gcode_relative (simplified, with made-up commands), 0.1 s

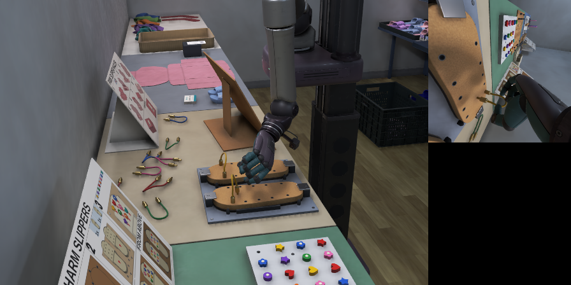R 313 394 91, 82 2 -58, -9 99 -10, 12, tips 17 28 106, 17 66 107, 6 44 74, -10 40 66, -21 39 60. Base. Camera 495 1451 689, -10 -90 -42, -99 13 -4

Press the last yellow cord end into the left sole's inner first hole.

G91 G1 X-2.1 Y-1.7 Z1.4 A-0.2 B0.2 C2.2 S12.4
